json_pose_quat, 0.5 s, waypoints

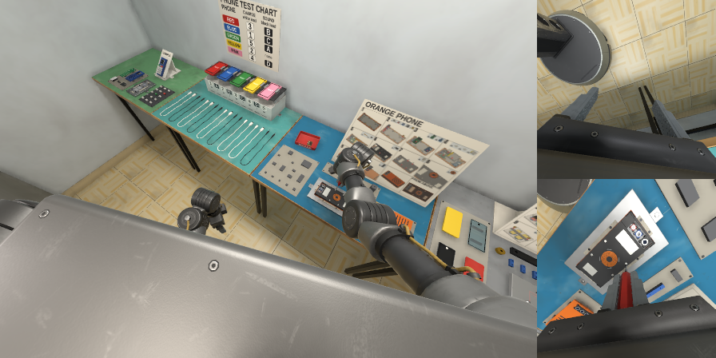R 612 -200 99, 0 0 -100, 75 67 0, 16. L 309 287 64, 0 0 -100, 80 60 0, 94. Base. Camera 116 17 841, 50 13 -86, 26 -97 0
{"right": {"position": [0.612, -0.200, 0.099], "rotation": [0.000, -0.408, -0.913, 0.001], "gripper": 0.016}, "left": {"position": [0.309, 0.287, 0.064], "rotation": [0.001, 0.445, 0.896, 0.000], "gripper": 0.094}, "base": [0.000, 0.000, 0.000]}

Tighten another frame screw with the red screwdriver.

{"right": {"position": [0.613, -0.197, 0.099], "rotation": [-0.001, 0.136, -0.991, 0.001], "gripper": 0.000}, "left": {"position": [0.309, 0.287, 0.063]}}
